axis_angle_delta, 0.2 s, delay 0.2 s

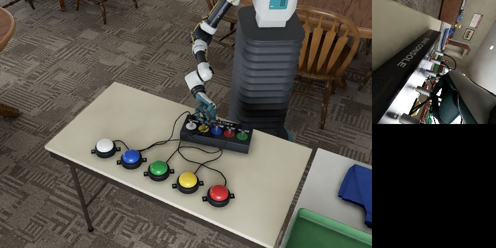R 532 -378 101, 84 -32 -43, 37 93 2, 0, tips 14 38 104, 19 55 107, 7 44 66, -10 41 60, -21 41 53. Base. Camera 1829 -487 1315, -73 2 -68, 2 100 0

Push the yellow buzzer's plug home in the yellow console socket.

position: -2.7 1.2 2.6; rotation: -0.63 -0.77 0.13 0.4; gripper: 1.4; thumb: 0.3 -1.3 0.2; index: -0.1 1.4 0.1; middle: 0.0 -0.1 0.8; ring: 0.0 -0.1 0.6; little: 0.0 -0.2 0.6
base: 0.0 0.0 0.0
